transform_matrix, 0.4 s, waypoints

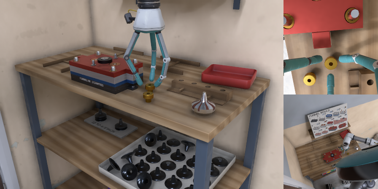R 525 -159 37, 0 1 -100, 89 -46 0, 40, tips 0 -26 199, 23 13 199, -23 13 199. Base. Camera 12 -693 311, 62 68 -39, 74 -68 -2
matrix: 0.462 0.887 0.001 0.525 0.887 -0.462 0.006 -0.159 0.006 -0.002 -1.000 0.037; gripper: 0.040; thumb: 0.000 -0.026 0.199; index: 0.023 0.013 0.199; middle: -0.023 0.013 0.199
base: 0.000 0.000 0.000

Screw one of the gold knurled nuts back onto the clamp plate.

matrix: 0.462 0.887 0.002 0.524 0.887 -0.462 0.008 -0.159 0.008 -0.002 -1.000 0.023; thumb: 0.000 -0.027 0.199; index: 0.023 0.013 0.200; middle: -0.023 0.013 0.200
